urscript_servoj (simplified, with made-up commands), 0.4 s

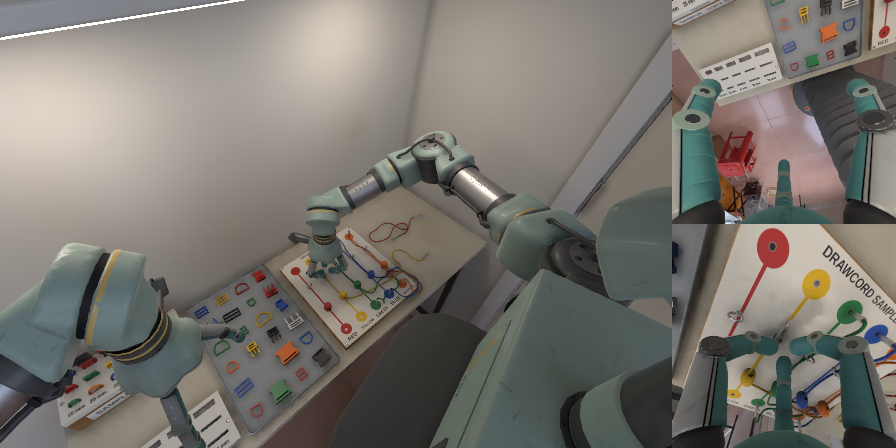R joints 84 40 -109 96 -120 80 -47, 500 -229 802, 0 0 -100, -14 -99 0, 15, tips 0 -16 133, 13 8 132, -13 8 132. L joints 111 42 -93 120 -108 112 -48, 405 172 1070, 0 0 -100, 0 -100 0, 142, tips 0 82 147, 71 -41 147, -71 -41 147. Torso joints 366. Base. Camera 159 149 1537, 43 -54 -73, -78 -62 -1
right: servoj([1.4666, 0.7020, -1.9045, 1.6788, -2.1026, 1.3922, -0.8127])
right: rq_move(228)
right: set_thumb([0.000, -0.016, 0.133])
right: set_index([0.013, 0.008, 0.132])
right: set_middle([-0.013, 0.008, 0.132])
left: servoj([1.9290, 0.7282, -1.6243, 2.0951, -1.8850, 1.9497, -0.8420])
left: rq_move(0)
left: set_thumb([0.000, 0.082, 0.147])
left: set_index([0.071, -0.041, 0.147])
left: set_middle([-0.071, -0.041, 0.147])
set_torso([0.366])
set_base([0.000, 0.000, 0.0000])

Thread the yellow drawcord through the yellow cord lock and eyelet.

right: servoj([1.4419, 0.6712, -1.9077, 1.5927, -2.0778, 1.3620, -0.9073])
right: rq_move(225)
right: set_index([0.014, 0.008, 0.132])
right: set_middle([-0.014, 0.008, 0.132])
set_base([0.000, 0.000, 0.0001])
